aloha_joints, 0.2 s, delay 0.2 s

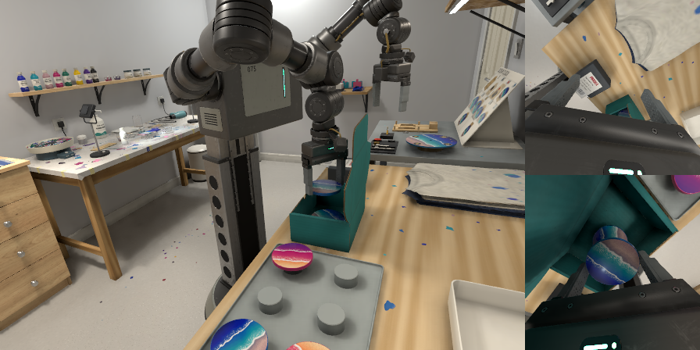R joints 108 15 -113 117 -66 8 -153, 441 -113 117, 0 0 -100, -29 -96 0, 88. L joints 138 28 -126 123 -59 30 -116, 440 221 270, 0 0 -100, 90 -43 0, 110. Torso joints 723. Base. Camera 879 -711 449, -70 61 -37, 68 73 -8
[2.416, 0.492, -2.204, 2.148, -1.030, 0.516, -2.022, 1.00, 1.888, 0.263, -1.978, 2.051, -1.148, 0.132, -2.666, 0.80, 0.723, 0.000, 0.000, 0.000]

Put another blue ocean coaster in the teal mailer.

[2.416, 0.492, -2.204, 2.146, -1.030, 0.516, -2.022, 1.00, 1.869, 0.258, -1.990, 2.035, -1.146, 0.114, -2.678, 0.74, 0.723, 0.000, 0.000, 0.000]
